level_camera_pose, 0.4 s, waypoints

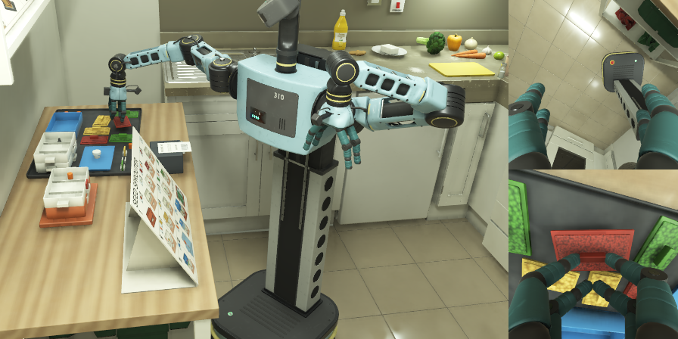R -517 873 1948, -11 99 -5, 37 0 -93, 27, tips 18 -22 131, 19 21 131, -19 7 127, -19 -8 127. L 221 602 1177, 0 100 0, -71 0 70, 112, tips 19 66 131, 19 -66 131, -19 -66 131, -19 66 131. Base. Camera 927, 2 49 87, 100 -4 0
R371718737489599495537500407027t500500500i500500500m500500500r500500500 L555650544500600500429500570112t500500500i500500500m500500500r500500500 B500500500

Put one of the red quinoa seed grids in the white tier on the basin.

R370710698492599492568500427012t500510497i500484495m500499500r500501500 L555651544500600500429500570112
